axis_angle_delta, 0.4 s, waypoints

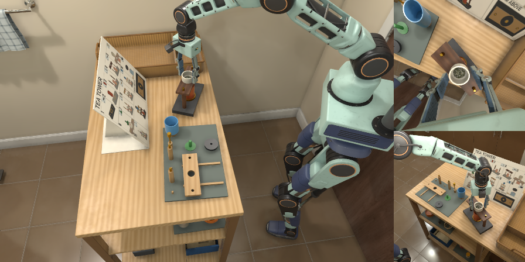R 639 -30 155, 0 0 -100, 93 -37 0, 66. Base. Camera 308 851 969, 19 -58 -79, -95 -31 0

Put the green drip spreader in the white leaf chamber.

position: -0.6 0.9 4.1; rotation: 0.11 -0.83 0.55 0.1
